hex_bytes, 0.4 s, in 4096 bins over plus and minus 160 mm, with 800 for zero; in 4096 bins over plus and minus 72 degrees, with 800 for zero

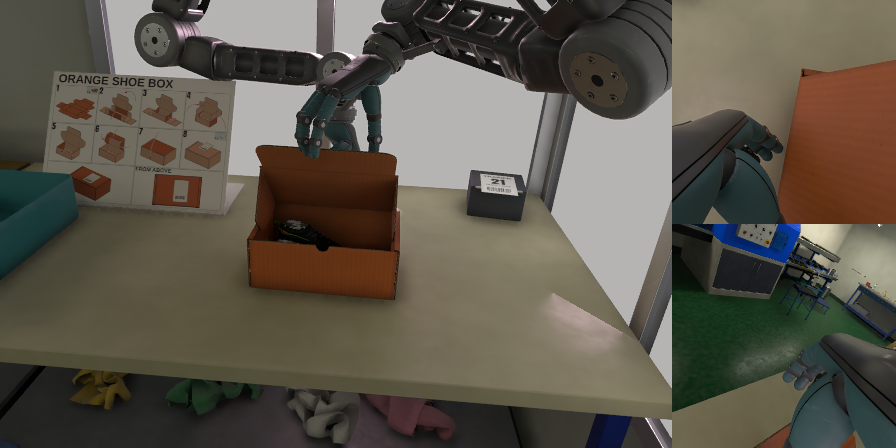R 20 233 736, -6 98 -18, -87 -14 -48, 88, tips 15 -5 124, 21 98 125, 4 99 125, -13 99 121. L -3 375 908, -47 71 -52, -63 -68 -37, 96, tips 15 13 123, 21 -106 124, 4 -107 125, -12 -107 122. Base. Camera 495, 2 43 90, 100 -4 0

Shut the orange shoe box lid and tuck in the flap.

91D8CEB5B94F84083914B80080080080080080080080080080080080081181582D8248197E90007FD7F280080080080080080C7FF800800800800800800
